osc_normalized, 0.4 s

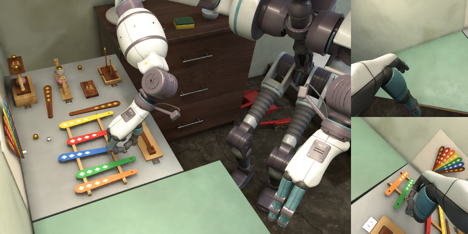R 788 -240 49, 3 -13 -99, 94 -33 8, 0, tips 24 47 132, 28 68 135, 8 55 81. L 772 273 250, 0 0 -100, -100 0 0, 119, tips 22 14 152, 30 -130 154, 6 -130 154. Base. Camera 1324 327 920, -60 -41 -68, -60 80 5

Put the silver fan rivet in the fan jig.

[-0.395, 0.219, -0.049, 0.073, -0.092, -0.226, 1.00, 0.000, 0.000, 0.000, 0.000, 0.000, 0.000, 0.000, 0.000, 0.000, 0.000, 0.000, 0.000, 0.000, 0.000, 0.000, -1.00, 0.000, 0.000, 0.000, 0.000, 0.000, 0.000, 0.000, 0.000, 0.000, 0.000, 0.000, 0.000]
